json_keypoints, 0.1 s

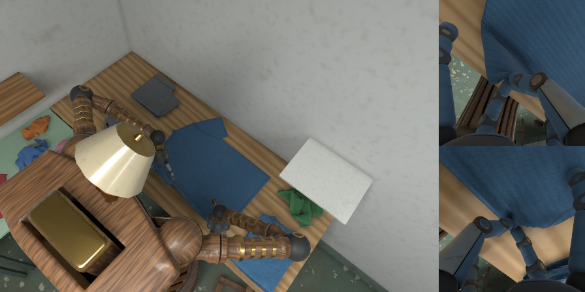R 352 -224 819, 0 0 -100, 12 -99 0, 0, tips 0 -10 179, 115 0 177, 1 10 179, -116 0 177. L 382 249 925, -14 1 -99, 99 -1 -14, 0, tips 0 7 178, 116 0 177, 0 -11 179, -116 0 177. Base. Camera -34 -431 2520, 41 27 -87, 63 -77 6
{"right": {"points": [352.9, -224.1, 938.8, 351.2, -214.2, 818.8, 353.6, -234.0, 818.8], "thumb": [0.0, -9.7, 178.6], "index": [115.3, 0.0, 177.0], "middle": [0.6, 9.6, 178.8], "ring": [-115.7, 0.0, 176.8]}, "left": {"points": [398.5, 248.0, 1044.2, 392.1, 248.6, 923.9, 372.2, 248.7, 926.7], "thumb": [0.0, 7.1, 178.5], "index": [115.6, 0.0, 177.1], "middle": [0.3, -11.0, 178.7], "ring": [-116.0, 0.0, 176.5]}, "base": [0.0, 0.0, 0.000]}

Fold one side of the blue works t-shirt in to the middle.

{"right": {"points": [353.9, -225.8, 940.3, 352.2, -216.2, 820.3, 354.6, -236.1, 820.3], "thumb": [0.0, 20.5, 155.9], "index": [115.6, 0.0, 177.1], "middle": [-0.4, -31.2, 143.1]}, "left": {"points": [398.6, 247.7, 1044.2, 392.1, 248.4, 924.0, 372.3, 248.5, 926.7], "thumb": [0.0, -23.0, 155.3], "index": [116.2, 0.0, 176.3], "middle": [0.2, 30.4, 143.2], "ring": [-116.4, 0.0, 176.1]}, "base": [0.0, 0.2, 0.000]}
